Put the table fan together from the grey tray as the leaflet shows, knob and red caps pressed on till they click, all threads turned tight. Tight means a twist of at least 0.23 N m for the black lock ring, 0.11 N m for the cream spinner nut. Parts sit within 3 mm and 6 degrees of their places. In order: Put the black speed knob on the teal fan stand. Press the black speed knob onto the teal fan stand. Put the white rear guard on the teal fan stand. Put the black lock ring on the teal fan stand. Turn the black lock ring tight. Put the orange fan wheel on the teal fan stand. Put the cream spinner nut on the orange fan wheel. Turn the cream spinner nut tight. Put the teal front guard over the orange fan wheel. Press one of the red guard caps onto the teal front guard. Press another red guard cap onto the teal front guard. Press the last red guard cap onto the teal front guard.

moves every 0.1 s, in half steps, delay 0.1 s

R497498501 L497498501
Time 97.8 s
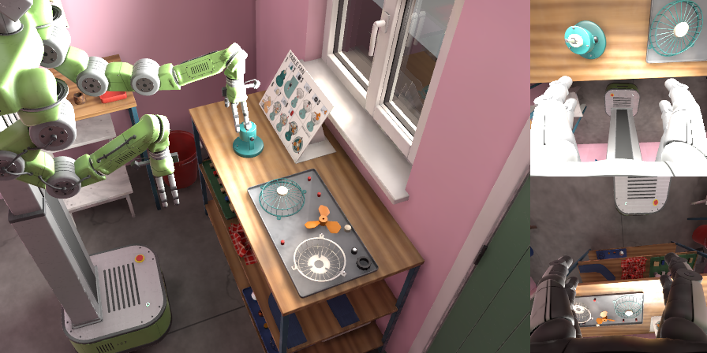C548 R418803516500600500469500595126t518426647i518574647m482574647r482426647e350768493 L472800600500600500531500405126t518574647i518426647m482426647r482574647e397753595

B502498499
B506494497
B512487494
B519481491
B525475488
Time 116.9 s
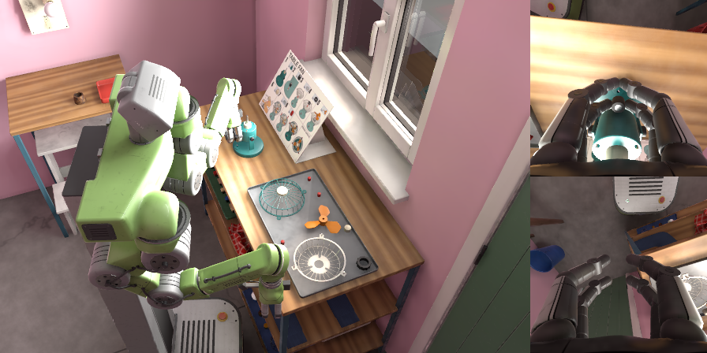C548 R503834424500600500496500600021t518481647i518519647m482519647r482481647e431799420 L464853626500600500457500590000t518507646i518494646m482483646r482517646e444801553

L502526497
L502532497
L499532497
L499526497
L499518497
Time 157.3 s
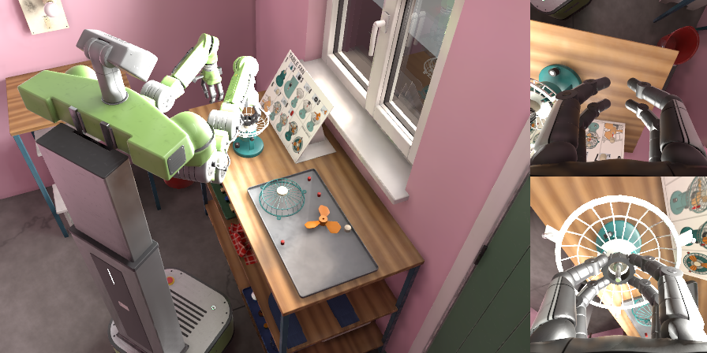C548 R480834634500600500600500499027t519479646i518521647m482521646r482479646e463777558 L443831667500600500449500586023t518519646i518480647m482480646r482519646e401779602

R501514496i502487496m502488496r502513496
R501512496501514498500i502487496m502488496r502513496
R499506497501558498500i502487496m502488496r502513496
R499500497500600500500i502486495m502488495r502514495
R499500497500616500500t499510497i502484495m502485495r502516494
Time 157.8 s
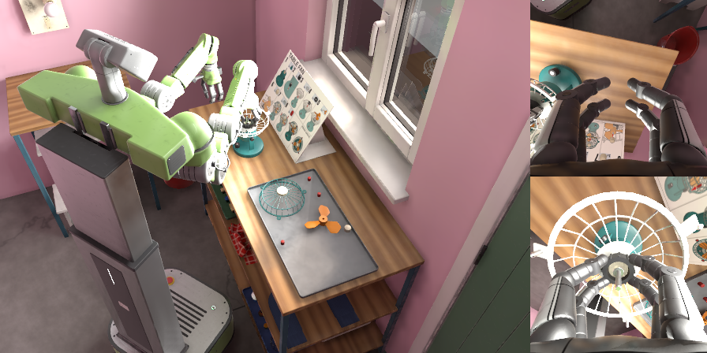C548 R480837634500600500591500459027t519478646i518521646m482521646r482479646e463780558 L443831667500600500449500586023t518519646i518480647m482480646r482519646e401779602

R499500497500618500500t499511497i502482494m502483494r502518494
R499500497500616500500t499512496i502481493m502482493r502519493
R499500497500616500500i502481493m502482493r502519493
R499500497500618500500i502481493m502482493r502518493
R499500497500618500500i502481493m502482493r502518493
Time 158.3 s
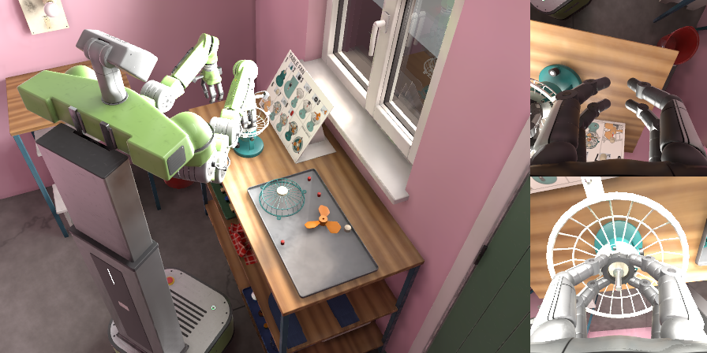C548 R480837634500600500503500400026t519479646i518521646m482521646r482479646e463785559 L443831667500600500449500586023t518519646i518480647m482480646r482519646e401779602

R501500498500618500500i502481493m502482493r502518493
R501500498500618500500i502481493m502482494r502518493
R501500498500618500500i502481493m502482493r502518493
R501500498500616500500i502481493m502482493r502518493
R501500498500616500500i502481493m502482493r502518493
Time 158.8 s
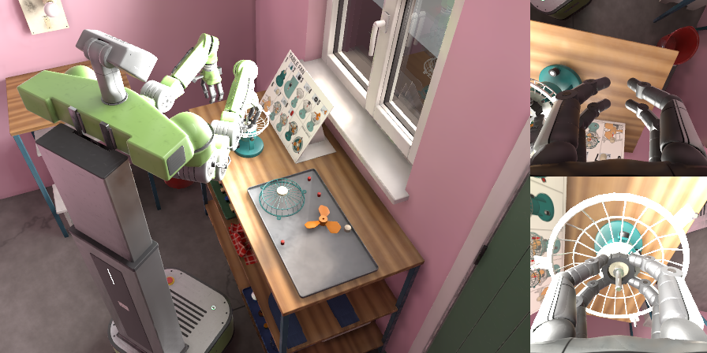C548 R480837634500600500417500444026t519479646i518521646m482521646r482480646e463788559 L443831667500600500449500586023t518519646i518480647m482480646r482519646e401779602

R502500497500618500500i502481493m502482493r502518493
R502500497500618500500i502481493m502482493r502518493
R502500497500618500500i502481493m502482493r502518493
R502500497500618500500i502481493m502482494r502518493
R502500497500618500500i502481493m502482494r502518493
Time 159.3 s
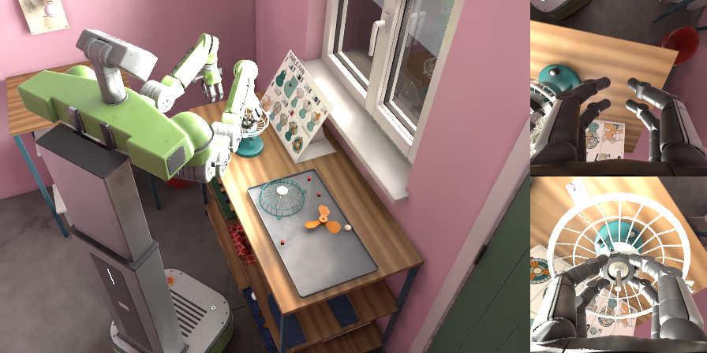C548 R480837634500600500420500560026t519479646i518521646m482521646r482480646e463791560 L442831667500600500449500586023t518519646i518480647m482480646r482519646e401779602

R501500496500616500500i502481493m502482494r502518493
R501500496500616500500i502481493m502482493r502518493
R501500496500614500500i502481493m502482493r502518493
R501500496501598498500i502481493m502482493r502518493
R501498496501558498500i502481493m502482494r502518493
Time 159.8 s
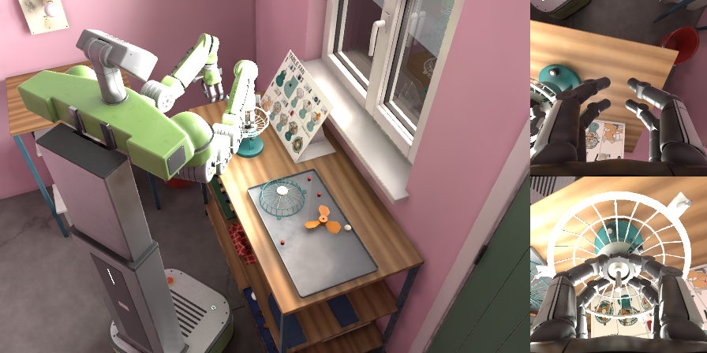C548 R480837634500600500512500599026t519479646i518521646m482521646r482480646e463793560 L443831667500600500449500586023t518519646i518480647m482480646r482519646e401779602

R501498496500522500500i502481493m502482494r502518493
Ri502481493m502482494r502518493
Rt499509497i502485495m502486495r502514495
Ri503486495m503487495r502514495
Rt499510496i503483494m503484494r502516494
Rt499507498i502489497m502489497r502511497
Rt500502499i500497499m500497499r500503499
Rt500499500i500501500m500501500r500499500
Rt500499500i500501500m500501500r500499500
Rt500498500i500502500m500502500r500498500
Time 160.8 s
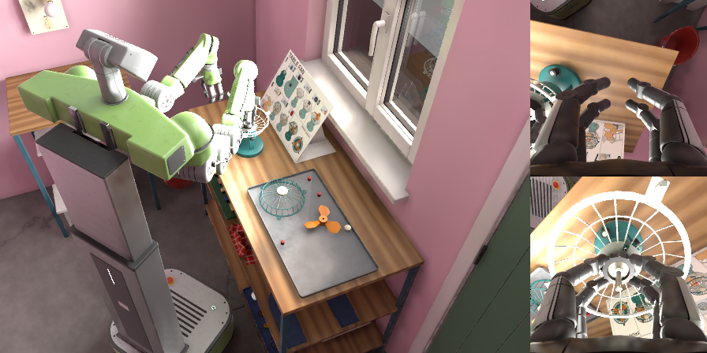C548 R480837634500600500521500598031t519477646i518523647m482523646r482477646e463793560 L443831667500600500449500586023t518519646i518480647m482480646r482519646e401779602

Rt500497500i500502500m500502500r500498500
Rt499493500i500508500m500507500r500493500
Rt499492500i500508499m500508500r500492500
Rt499495501i500506500r500494501
R499498497i500502500m500503500
R499498497500486500500
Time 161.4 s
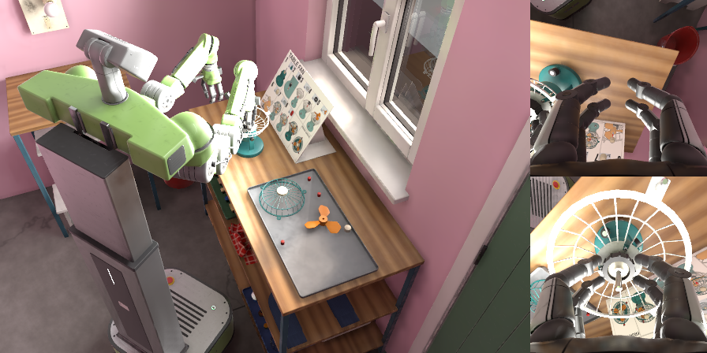C548 R480837634500600500521500598047t518469647i518531646m482531646r482469647e463793560 L443831667500600500449500586023t518519646i518480647m482480646r482519646e401779602

R499498497500442500500t500501500
R498498496500400500500
R498498496500386500500
R499498497500382500500
R501498496500382500500
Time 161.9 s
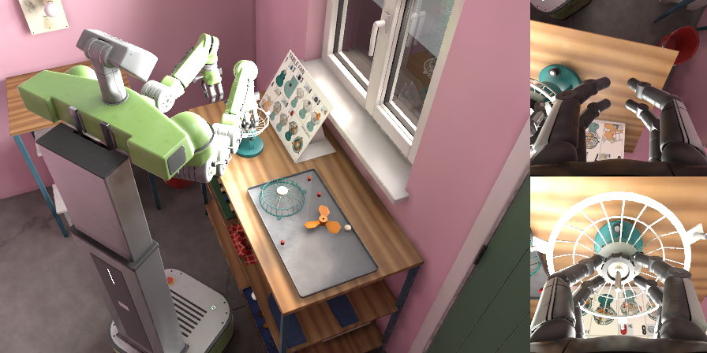C548 R480837634500600500450500586046t518470647i518531647m482531646r482469647e463792560 L443831667500600500449500586023t518519646i518480647m482480646r482519646e401779602

R499498494500382500500
R498498496500382500500
R499498497500382500500
R501498496500384500500
R501498496500384500500
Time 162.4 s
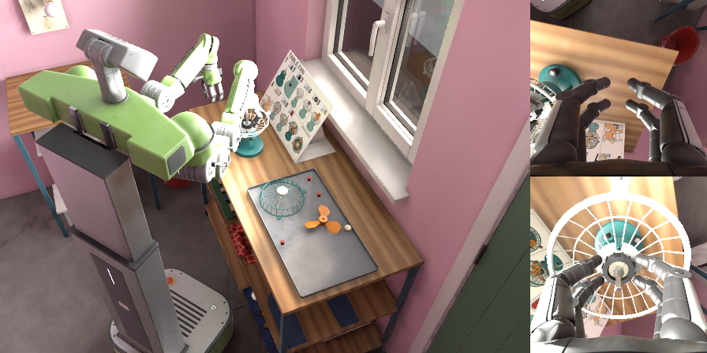C548 R480837634500600500400500491046t518470647i518531647m482531646r482469647e463790560 L443831667500600500449500586023t518519646i518480647m482480646r482519646e401779602

R499498497500384500500
R499498497500382500500
R499498497500382500500
R501498496500382500500
R501498496502382501500
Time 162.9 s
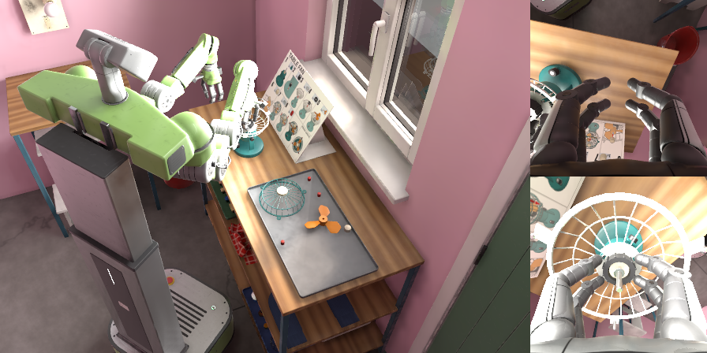C548 R480837634500600499464499407046t518470647i518531647m482531646r482469647e463787559 L443831667500600500449500586023t518519646i518480647m482480646r482519646e401779602

R499498497502384501500
R499498497501382498500
R498498496501382498500
R501498496500382500500
R501498496500384500500
